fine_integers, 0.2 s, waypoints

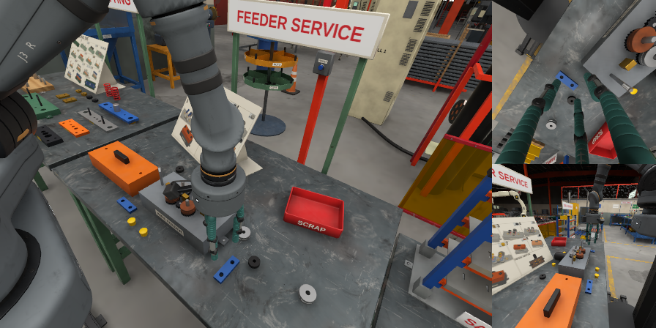R 396 -35 914, 2 -1 -100, -1 100 -1, 58. Base. Camera 178 -286 1385, 60 53 -60, 70 -71 7
39559,-3479,91375,-123,31266,-82,5811,0,0,0

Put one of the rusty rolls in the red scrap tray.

39095,3980,97254,2266,31237,21,5810,-18,2,6
